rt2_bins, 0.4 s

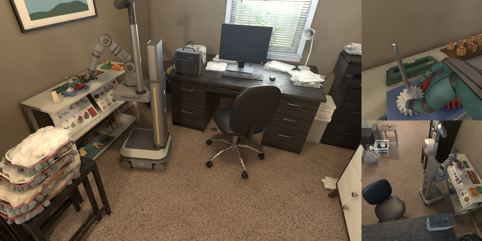R 550 129 864, 69 41 -60, 52 -86 0, 26, tips 13 12 105, 13 65 105, 6 37 57. Base. Camera -591 1682 1644, 11 -82 -56, -99 -13 0

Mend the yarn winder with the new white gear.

0 92 126 181 128 129 139 159 128 128 128 128 128 128 128 129 131 128 128 128
